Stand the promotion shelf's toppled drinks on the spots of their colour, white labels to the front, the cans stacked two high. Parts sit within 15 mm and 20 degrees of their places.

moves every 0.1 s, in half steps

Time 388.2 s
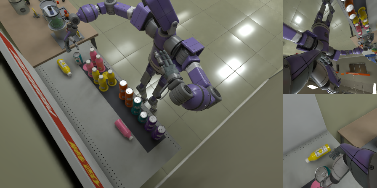C565 R384770474530571436411545508078t515500625i521593625m504593625r487594622e458720537 L526650373450466580468422446077t515499625i521408625m504407626r488407622e597691340

R504488491527524492500
R506490490527524494500
R509490491528526496500
R510488490527526499500
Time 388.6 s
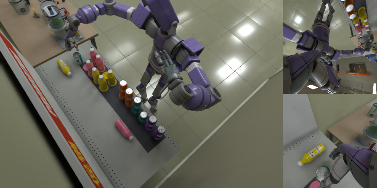C565 R385768472523582447418545534078t515500625i521593625m504593625r487594622e456720534 L526650374450466580468422446077t515499625i521408625m504407626r488407622e597691340

R510490490526524502500
R512490489528524505500
R514492488527524508500
R514490488525524511500
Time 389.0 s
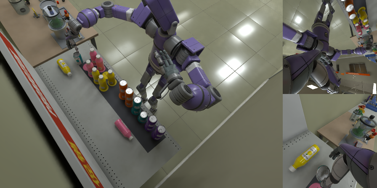C565 R387766471511592462425533558078t515500625i521593625m504593625r487594622e453722529 L526650374450466580468422446077t515499625i521408625m504407626r488407622e597691340

R514492488526522513500
R516494487524520514500
R514496488521518513500
R512498489518514513500
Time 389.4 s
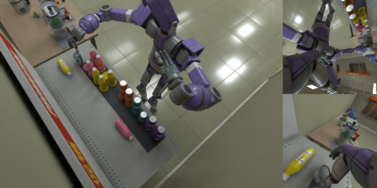C565 R389765469498597477432516572078t515500625i521593625m504593625r487594622e450725522 L526650374450466580468422446077t515499625i521408625m504407626r488407622e597691340

R510502490516512512500
R510508492511508512500
R505512493508506510500
R503512496
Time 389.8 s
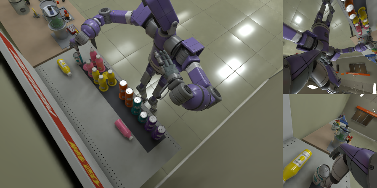C565 R391766467487598488438502578078t515500625i521593625m504593625r487594622e449727518 L526650373450466580468422446077t515499625i521408625m504407626r488407622e597691340

hold
hold
hold
hold
R499514498502502499500
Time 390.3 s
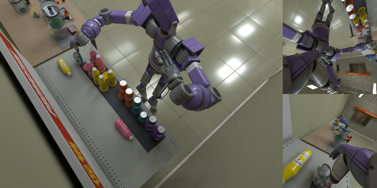C565 R391767467486598489438500579078t515500625i521593625m504593625r487594622e449728518 L526650374450466580468422446077t515499625i521408625m504407626r488407622e597691340

R498530497502504499500
R500544496500504500500
R498548497500504500500t500502500i500497500m500497500r500497500e502512492
R498546497t500508500i500492500m500492500r500492500e502510492
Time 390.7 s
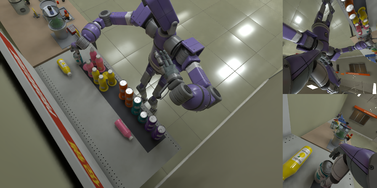C565 R391775466487599490441500581077t515500625i521593625m504593625r487594622e450731516 L526650374450466580468422446077t515499625i521408625m504407626r488407622e597691340

R495538496t500511500i500488500m500488500r500488500
R498532497t500511500i500488500m500488500r500488500
R499522498t500510500i500488500m500488500r500488500
R499514498t500510500i500488500m500488500r500488500
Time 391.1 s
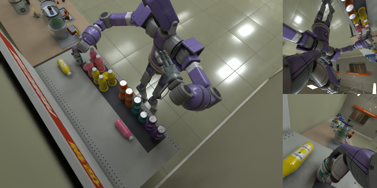C565 R390782466486599490441500581053t515511625i521579626m504580626r487579622e450733515 L526650373450466580468422446077t515499625i521408625m504407626r488407622e597691340

R499510498t500504500i500498500m500499500r500496500
R501508497500500500500t501516498i499494499m500498499
Rt502528495i499489498m500495498
Rt502529494i499486497m500492498
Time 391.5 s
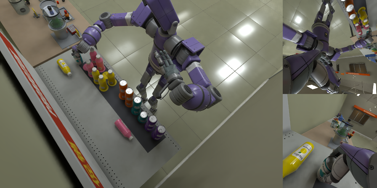C565 R390783465486598490441500581052t515513625i521579626m504580626r487574622e450733514 L526650373450466580468422446077t515499625i521408625m504407626r488407622e597691340

Rt502530493i499482496m500488497r500499500
Rt502529494i499481497r500497500
hold
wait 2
R500498500
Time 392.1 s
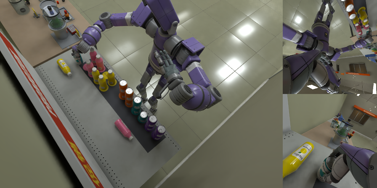C565 R390783465486598490441500581050t515514624i521578626m503579625r487572622e450733514 L526650374450466580468422446077t515499625i521408625m504407626r488407622e597691340

R500492500
R500482500
R500470500
R500468500
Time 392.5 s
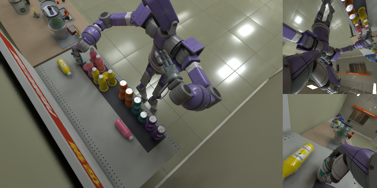C565 R390780465486599490441500581050t515513625i521578626m503579625r487572622e450732515 L526650374450466580468422446077t515499625i521408625m504407626r488407622e597691340

R501472502
R501482502
hold
hold
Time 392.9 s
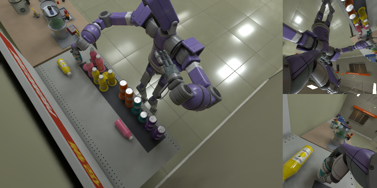C565 R390776466486599490441500581050t515513625i521578626m503579625r487572622e450731515 L526650374450466580468422446077t515499625i521408625m504407626r488407622e597691340

R499498498
hold
R501496497
R504482491498496501500
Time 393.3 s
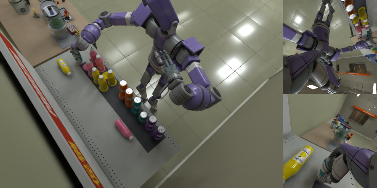C565 R390775465486599490441500581050t515513625i521578626m503579625r487572622e450731515 L526650374450466580468422446077t515499625i521408625m504407626r488407622e597691340

R508466477497490502500t501529493m501489498
R516454455493484504500
R527452433491476505500
R533454420490470508500e492494482
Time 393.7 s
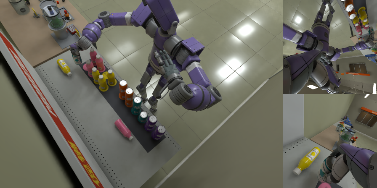C565 R393767456485598484432502573050t515514624i521579626m503580626r487572622e449730513 L526650374450466580468422446077t515499625i521408625m504407626r488407622e597691340

R540456411490466508500t501529494r500495499e490494478
R544462411490466506500e492500473
R547466412490464506500e493502472
R551466410490462508500r501499500e494502469
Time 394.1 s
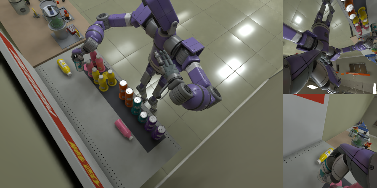C565 R403758433485595471413502550050t515513624i521578626m503579626r487571622e447730507 L526650374450466580468422446077t515499625i521408625m504407626r488407622e597691340

R553470413492464507500e495504466
R553472415492464507500e496504463
R554474417492464507500e496504463
R555476419492462507500e497504463
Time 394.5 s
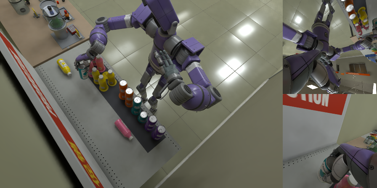C565 R414752416489593464404499528050t515513624i521578626m503579626r488571622e445730499 L526650373450466580468422446077t515499625i521408625m504407626r488407622e597691340

R558476419492462507500e497504463
R559478421493464508500e498502460
R562482422495464507500e501504456
R566480422495462507500e501502453
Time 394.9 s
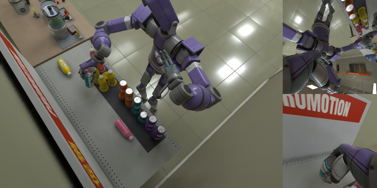C565 R427748398494590458400494500050t515513624i521578626m503579626r488571622e445731490 L526650374450466580468422446077t515499625i521408625m504407626r488407622e597691340

R567482424497460506500e503500452
R567484426497462506500e503500452
R570482424497462506500e506498449
R572486428498464505500e508496445
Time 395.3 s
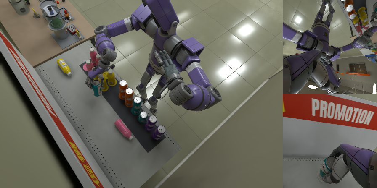C565 R444744379503589455406488468050t515513624i521578626m503579626r488571622e446731478 L526650374450466580468422446077t515499625i521408625m504407626r488407622e597691340

R576484428498464505500e510494444
R582488429501462506500e514494439
R583488431501462506500e516492438
R587490433501464506500t503530493i499482496m502489497r500499499e520488436
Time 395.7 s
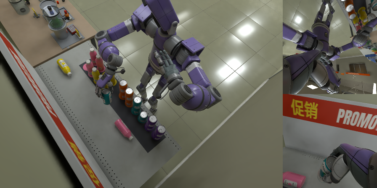C565 R459742365511590458418484446050t515513624i521578626m503579626r488571622e449730465 L526650373450466580468422446077t515499625i521408625m504407626r488407622e597691340

R588492437504466507500
R589492441506466506500
R594496443507466505500r500497500
R597498448508470507500
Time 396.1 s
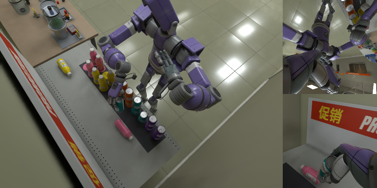C565 R482741350517593467438484423050t515513624i521578625m505579625r487571621e455727450 L526650374450466580468422446077t515499625i521408625m504407626r488407622e597691340

R598500454508472507500e541476434
R599504463513474507500t502530494r500501500
R596508472515478506500
R589512483514482504500e537468452
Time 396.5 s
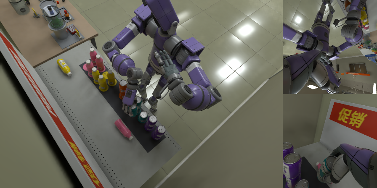C565 R504743343517596480454490412050t515513624i521578625m505579625r487572622e465722436 L526650373450466580468422446077t515499625i521408625m504407626r488407622e597691340

R584516490514484504500m500489498r500498499e530450460
R565520498512490505500r501496499e526448469
R555524504512494505500e523454476
R541530507511496503500e517464481
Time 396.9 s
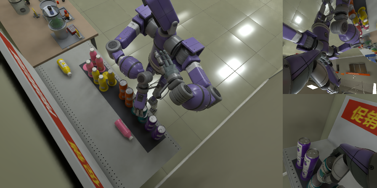C565 R518748343515598491461498408050t516513624i521578625m504579626r488570621e471712428 L526650373450466580468422446077t515499625i521408625m504407626r488407622e597691340

R526532506507500501500r500499500e512476489
R512528505503500501500e507492496
R504524503e502506499
R501514502
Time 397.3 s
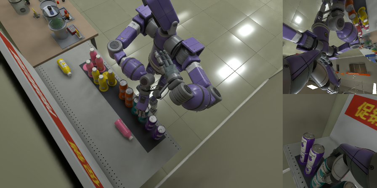C565 R520755343515599493461500408050t516513624i521578625m504579626r487570621e473710427 L526650373450466580468422446077t515499625i521408625m504407626r488407622e597691340

hold
hold
hold
R498500501
R497504499499500503500
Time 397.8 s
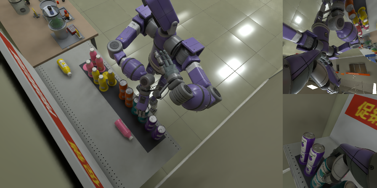C565 R520755343515599493461499408050t516513624i521578625m504579626r487570621e472710427 L526650374450466580468422446077t515499625i521408625m504407626r488407622e597691340

R499506498
R500506500
R501506502498500501500
R500504500
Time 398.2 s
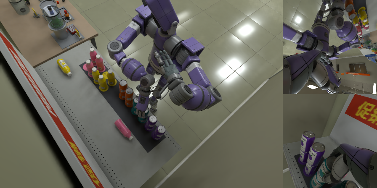C565 R520756343513599492461498408050t516513624i521578625m504579626r487570621e472711427 L526650373450466580468422446077t515499625i521408625m504407626r488407622e597691340

R500502500
R500506500t501523496i500487498m501492498r500499500
Rt500508500i500496500m500497500r500499500
R500504500501498502500t500499500i500501500m500501500r500501500
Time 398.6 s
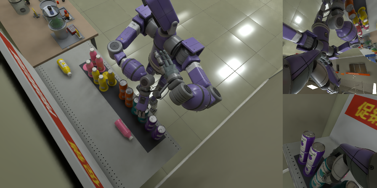C565 R520757343513599492461498408051t516513624i522578626m504579626r487571621e472711427 L526650374450466580468422446077t515499625i521408625m504407626r488407622e597691340

Rt500498500m500501500
Rt500498500i499501500m500502500r500502500
Rt500498500i500502500m500502500r500503500
Rt500495500i500505500m500505500r500508500
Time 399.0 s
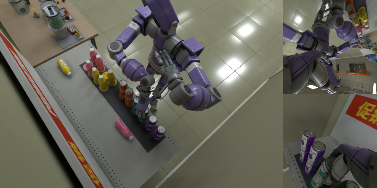C565 R520757343512599493462498408057t516509625i521581626m504582626r487574621e473711426 L526650374450466580468422446077t515499625i521408625m504407626r488407622e597691340

Rt499493500i500509500m500508500r500514500
Rt499495500r500514500
hold
R498498501t500498500i500504500m500504500r500507500
